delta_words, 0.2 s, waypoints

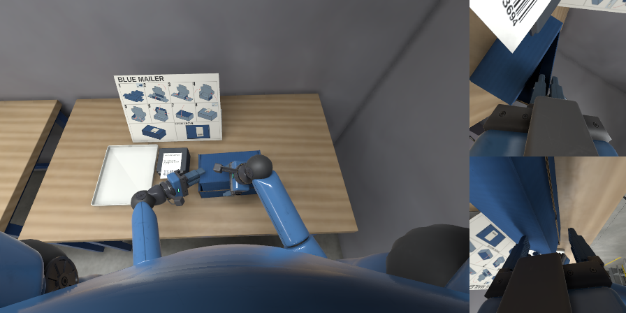R -28 749 305, -43 89 17, 5 21 -98, 80. L -128 762 345, 79 24 56, 0 -92 38, 13. Base. Head -2 61. Camera 876, 0 88 48, 100 0 0

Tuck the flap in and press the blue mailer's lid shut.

R left 1 down 2 tipaway 0 close 1 L left 49 up 13 near 12 tipaway 0 close 1 B500500500 E500500
